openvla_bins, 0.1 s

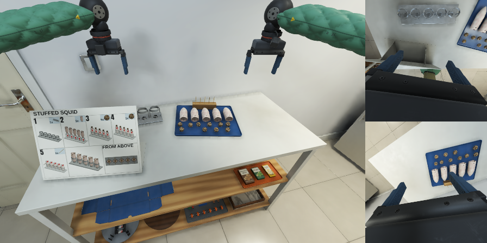R 333 -219 691, 0 77 63, -100 0 0, 110. L -298 -212 672, 0 77 63, 100 0 0, 110. Base. Camera 637, 0 -77 -63

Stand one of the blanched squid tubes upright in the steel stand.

128 128 129 128 128 128 255 128 128 129 128 128 128 255 131 122 134
